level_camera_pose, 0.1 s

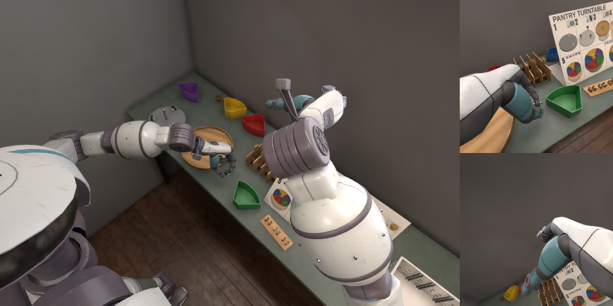R 165 438 463, -21 54 82, 97 -1 25, 119, tips 21 -14 152, 30 130 154, 6 130 154. L -22 911 546, 23 92 -32, -81 0 -58, 10, tips 21 -36 153, 23 -78 155, 9 -55 79. Base. Camera 1024, -1 82 57, 100 1 0
R541610366479554582597499525119t500500500i500500500m500500500 L495728387523592468419500442010t500500500i500500500m500500500 B500500500

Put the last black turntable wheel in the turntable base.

L486727397521593470418500442000t502482495i502516495
